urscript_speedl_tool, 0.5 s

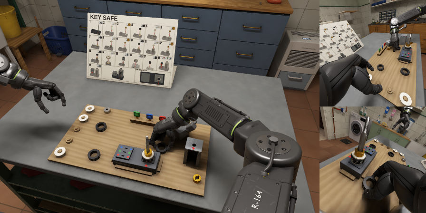R 4 611 448, -6 95 -30, -98 0 20, 21, tips 13 16 104, 12 62 105, 6 37 59, -8 34 53, -18 33 48. L -352 497 528, 33 85 -42, -79 0 -61, 28, tips 12 -12 104, 13 -67 106, 5 -37 62, -8 -34 55, -18 -33 50. Base. Camera 638, 0 69 73, 100 1 0

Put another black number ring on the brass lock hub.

speedl(in_tool([0.042, 0.005, -0.097, -0.05, -0.01, 0.16]), a=5) # right
rq_move(235) # right
set_thumb([0.000, 0.002, -0.001]) # right
set_index([0.000, -0.003, 0.000]) # right
set_middle([0.000, 0.000, -0.008]) # right
set_ring([0.000, 0.000, -0.005]) # right
set_little([0.000, 0.001, -0.006]) # right
speedl(in_tool([0.000, 0.000, 0.000, 0.00, 0.00, 0.00]), a=5) # left
rq_move(168) # left
set_thumb([0.000, 0.000, 0.000]) # left
set_index([0.000, 0.000, 0.000]) # left
set_middle([0.000, 0.000, 0.000]) # left
set_ring([0.000, 0.000, 0.000]) # left
set_little([0.000, 0.000, 0.000]) # left
set_base([0.000, 0.000, 0.000])
